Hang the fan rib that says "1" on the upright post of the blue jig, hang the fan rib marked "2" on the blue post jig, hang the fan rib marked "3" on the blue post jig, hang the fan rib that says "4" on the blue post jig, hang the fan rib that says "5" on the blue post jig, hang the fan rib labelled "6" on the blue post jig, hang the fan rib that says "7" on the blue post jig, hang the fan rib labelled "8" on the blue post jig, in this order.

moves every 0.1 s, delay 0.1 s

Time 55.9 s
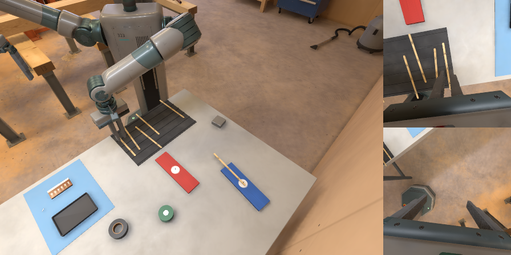C551 R320636421500600500400500491128e277576494 L425683383500600500428500431015e495588425

L500501501
hold
hold
hold
L501510501
L501519501
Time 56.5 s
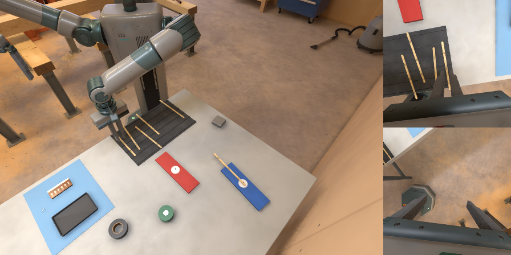C551 R320636421500600500400500491128e277576494 L425684383500600500428500431015e494588425

L501522501
L500517501500499500500
L500510501
L500506502
hold
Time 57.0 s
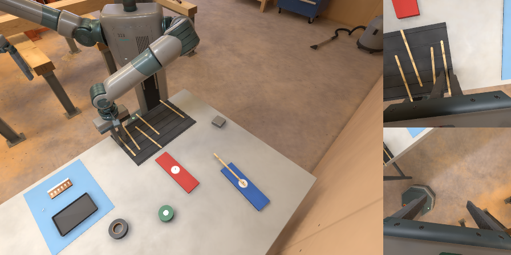C551 R320636421500600500400500491128e277576494 L425691383500600500428500430015e493592423

hold
L501500501
L501500501500500500497
hold
L501500501500500500497
hold
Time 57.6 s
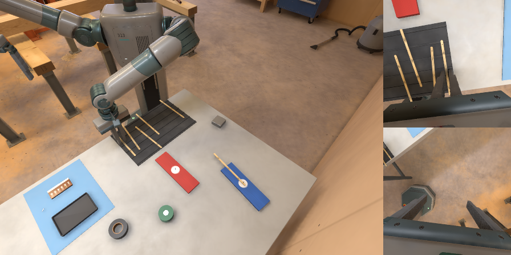C551 R320636421500600500400500491128e277576494 L425691383500600500428500430012e493592423

L501500501500500500497
hold
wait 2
L502495501
L502489501
L506480500
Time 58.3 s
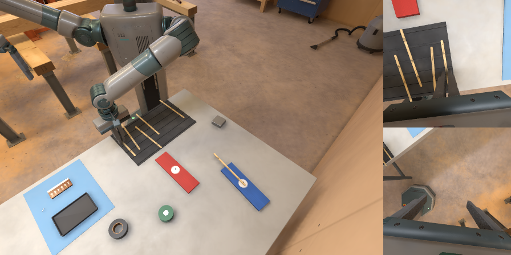C551 R320636421500600500400500491128e277576494 L425691383500600500428500430006e493592423

L511473498
L524470494500501500500
L537471491
L550477486500502500500
L560485484500502500500
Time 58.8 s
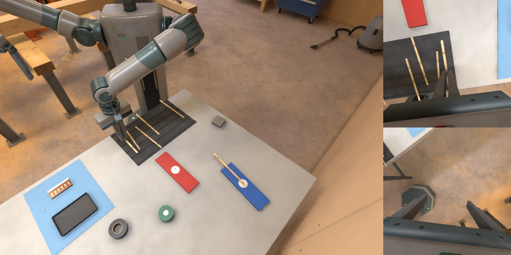C551 R320636421500600500400500491128e277576494 L430682382500600500428500431006e499588426

L565491482500502500500
L568496482500502500500
L568498481500502500500
L568499481500502500500
L568499481e537509510
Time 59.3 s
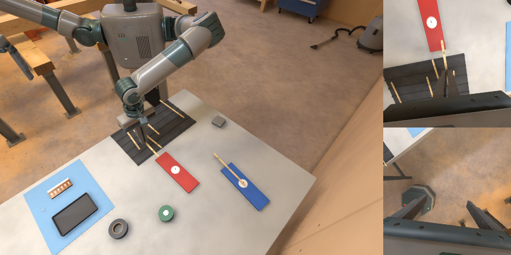C551 R320636421500600500400500491128e277576494 L455679375499600500426500433006e517588429

L569499482500502499500e534509510
L569499481e532510510
L569499481500502500500e530512509
L569500481500502500500
L569500481500502500500
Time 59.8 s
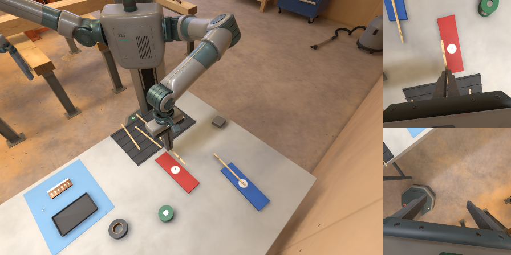C551 R320636421500600500400500491128e277576494 L481678367500600500425500434006e531592434

L569500482500502499500
L568499482499502499500
L568500482
L568500481499502500500
L565502482
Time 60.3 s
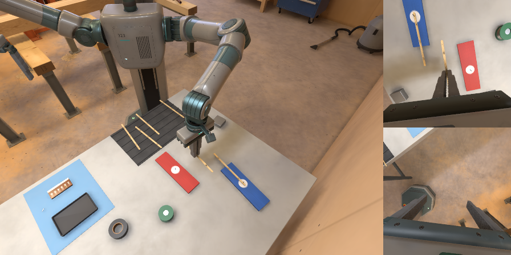C551 R320636421500600500400500491128e277577494 L508679359500600500423500437006e541597437

L559504484500502500500
L550507487
L540509490
L529511493
L519511495
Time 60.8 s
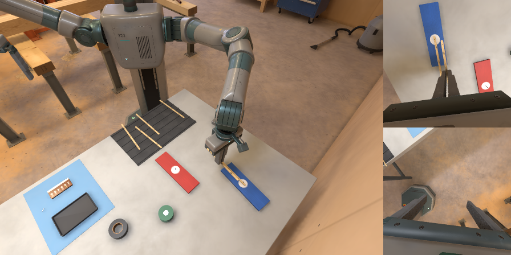C551 R320636421500600500400500491128e277577494 L530681353499600501421500438006e544604437

L511509498
L505506499
hold
L501501501
hold
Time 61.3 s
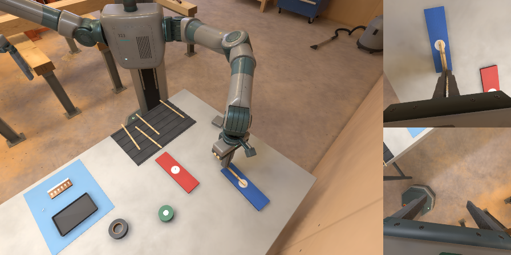C551 R320636421500600500400500491128e277577494 L535684351499600500421500438006e544607436

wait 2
L504501504
L506502506
L507503506
L506503505
L503503503
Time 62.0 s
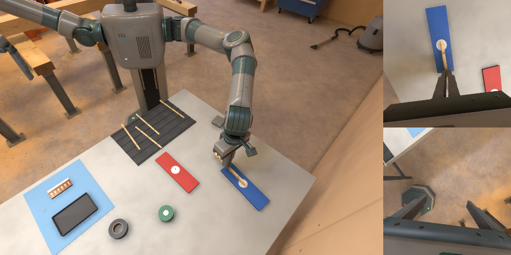C551 R320636421500600500400500491128e277577494 L536685352500600500421500438006e546607437

L502503502
L501502502
L501502502
hold
L500501502
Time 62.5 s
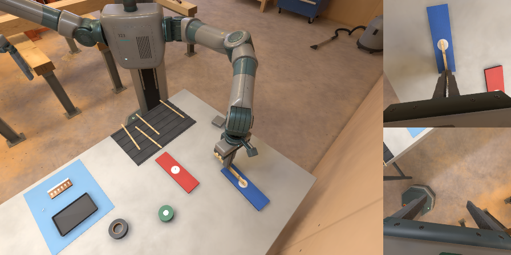C551 R320636421500600500400500491128e277577494 L537686353500600500421500438006e547608437

L499500501
L499500500
L500499499
L501499500
hold
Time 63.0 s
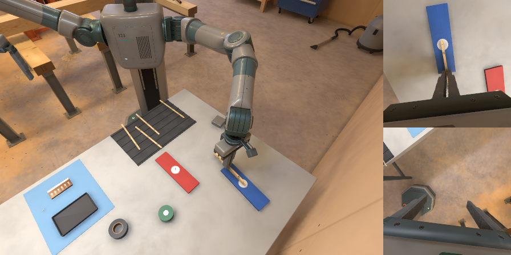C551 R320636421500600500400500491128e277577494 L537687353500600500421500438006e547608437

L501500502
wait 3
L500499501
L499499501
hold
L500499502
hold
L502499502500501500500
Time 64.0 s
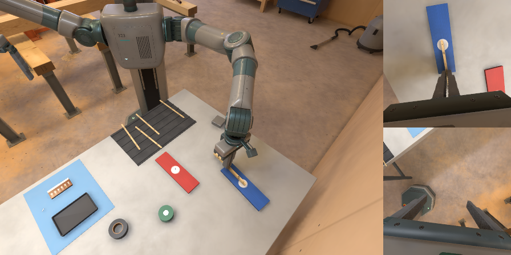C551 R320636421500600500400500491128e277577494 L537687353500600500421500438006e547608437

L502499501
L501499500
hold
L499500501
hold
hold
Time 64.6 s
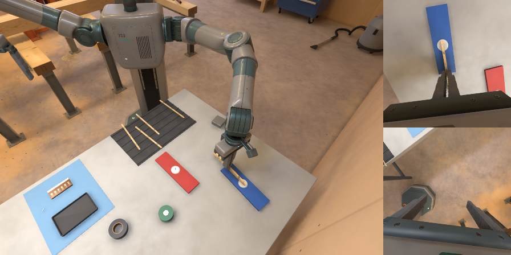C551 R320636421500600500400500491128e277577494 L537687353500600500421500439006e546608437

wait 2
L501499502
hold
L501499503
L501500502
L501500502
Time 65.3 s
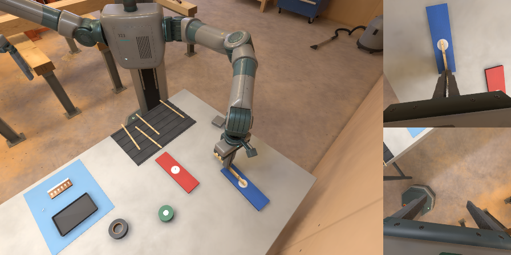C551 R320636421500600500400500491128e277577494 L537687353500600500421500439006e547608437

L501501502
hold
L500501502e496499498
hold
L499501501
L500500501
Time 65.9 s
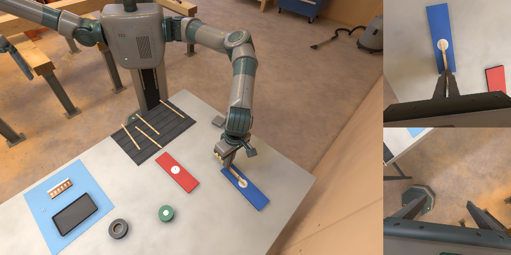C551 R320636421500600500400500491128e277577494 L537687353500600500421500439006e547608437

L501499500
L501499501
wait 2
L501501502
L500502502
hold
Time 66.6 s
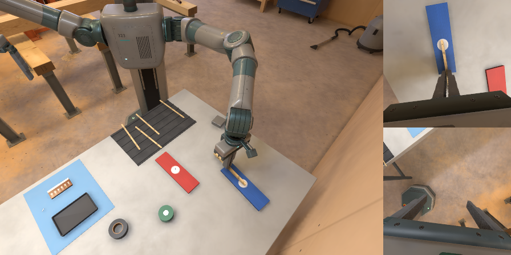C551 R320636421500600500400500491128e277577494 L537688353500600500421500439006e546608437

L500501501500500500509
hold
hold
hold
L501494502
L500488503
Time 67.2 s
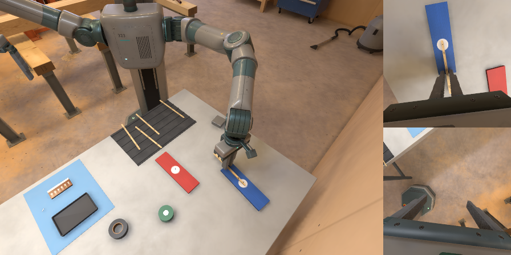C551 R320636421500600500400500491128e277577494 L537689353500600500421500439015e546608437

L496480508500499500500
L490476515
L481476527500498500500
L473480539500498500500
L465486550500497500500
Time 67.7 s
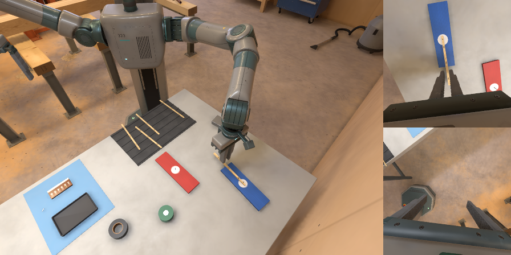C551 R320636421500600500400500491128e277577494 L533681358500600500422500438015e549603440

L460491557500497500500
L457496561500497501500
L455498562500496501500e515481523
L455499563501496501500e512484520
L454499563501496501500e512493516
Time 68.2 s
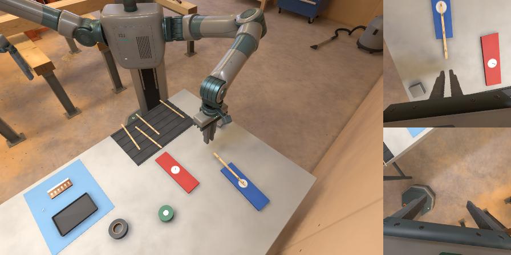C551 R320636421500600500400500491128e277577494 L517679379500600499424500435015e558594452

L455500563501497501500e510497512
L455500563501497501500
L455500563501497501500
L455499563501496500500
L455500563501496500500
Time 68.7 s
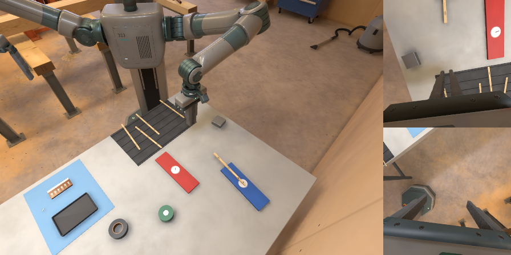C551 R321636421500600500400500491128e277576494 L499679403500600499427499431015e561590458

L455500562501496500500
L458502558501497501500e484484494
L462504554501497501500
L468507546
L473509538501498501500
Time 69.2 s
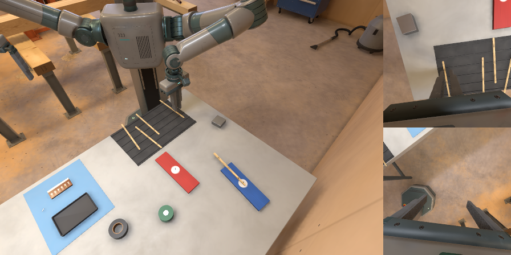C551 R320636421500600500400500491128e277576494 L482679425500600499431500428015e557584457

L481511527
L487512519
L493510511
L497508506
hold
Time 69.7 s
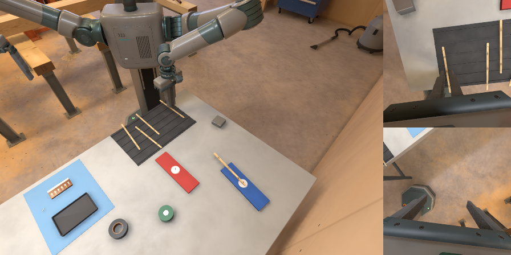C551 R320636421500600500400500491128e277576494 L476684434500600500432500427015e552583453

hold
hold
hold
L501509501
L501518501
L501521501
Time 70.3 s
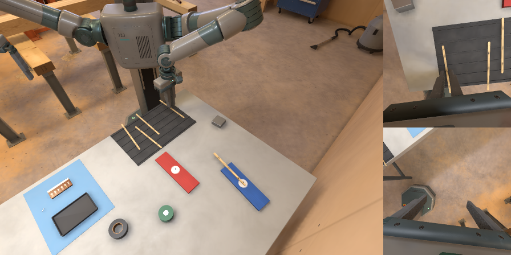C551 R320636421500600500400500491128e277576494 L475685434500600500432500427015e552584452

L501516501
L501510501
L501506501
Le497498499
hold
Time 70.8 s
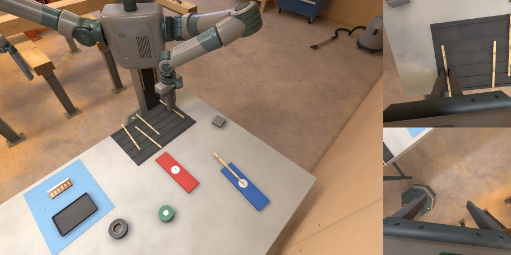C551 R320636421500600500400500491128e277576494 L476691434500600500432500427015e551588449

hold
hold
hold
L500500501500500500497
hold
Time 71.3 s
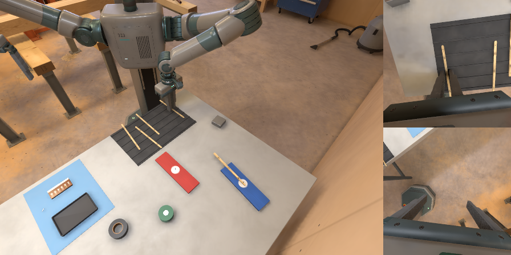C551 R320636421500600500400500491128e277576494 L476691434500600500432500427015e551587449

L500500501500500500497
hold
L501500501500500500497
hold
hold
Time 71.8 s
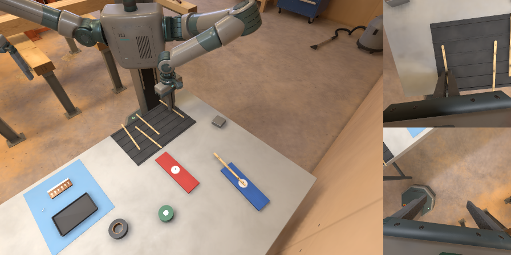C551 R320636421500600500400500491128e277576494 L476691434500600500432500427006e550586449

hold
L501495501
L501489500
L504480497
L508473492
L516471482500501500500
L525473471
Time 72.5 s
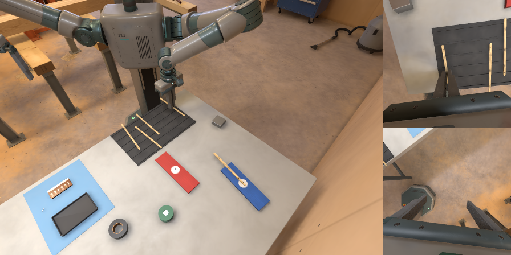C551 R320636421500600500400500491128e277576494 L477686433500600500432500427006e552584452

L533479459500502500500
L539486451500503500500
L543492447500503500500e516513508
L545496445500503500500
L545498445499503500500
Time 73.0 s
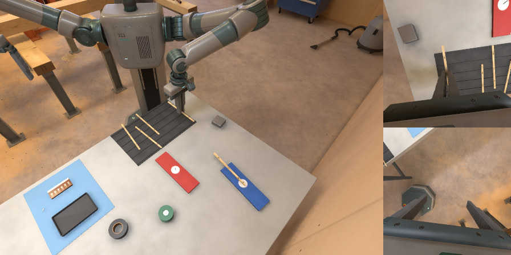C551 R320636421500600500400500491128e277576494 L488679418500600500430500429006e559587458

L545500445499503500500
L545500444499503499500
L546500444499503499500
L546500444499503499500e495512488
L546500444499503499500e492512485
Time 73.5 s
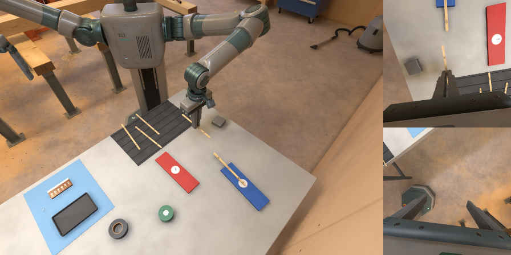C551 R320636421500600500400500491128e277576494 L508679394499600501426500432006e562593457

L545500444499504499500e488512482
L545500444e485514478
L544500443499503499500e481515475
L544501444498503499500
L541502447498503500500
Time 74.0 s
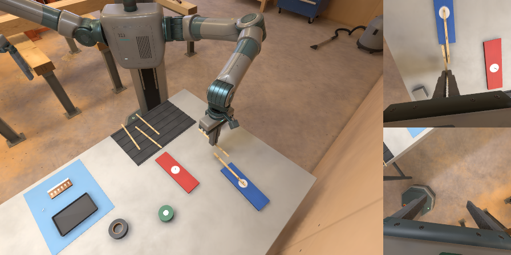C551 R320636421500600500400500491128e277576494 L524679374499600501424500435006e558598450

L538505452498503499500
L532508460499503499500
L526511467
L518513477
L511513485
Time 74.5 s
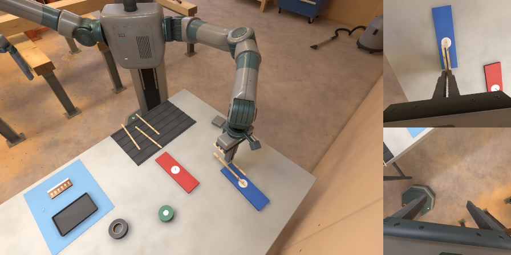C551 R320636421500600500400500491128e277576494 L539681355499600501421500438006e549606440

L506511492
L503508497
hold
hold
hold
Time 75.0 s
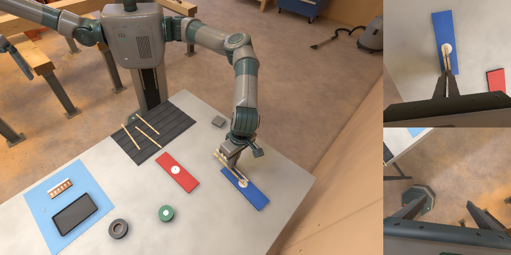C551 R320636421500600500400500491128e277576494 L541685352500600500421500438006e547610437

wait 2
L498501499
L495502497
L494503496
L495503497
L497503499
